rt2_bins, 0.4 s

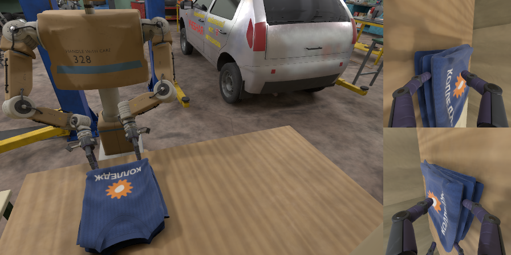R 366 -82 877, 82 21 -53, -54 -4 -84, 59, tips 0 -36 146, 0 40 146. L 357 108 877, 84 12 -53, 53 4 84, 61, tips 0 37 146, 0 -41 146. Base. Camera 1093 138 1574, -78 23 -59, 27 96 2

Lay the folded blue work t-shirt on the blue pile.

0 116 127 129 127 136 128 141 128 128 128 128 125 128 116 127 130 127 135 128 126 128 128 128 128 133 129 128 128 128
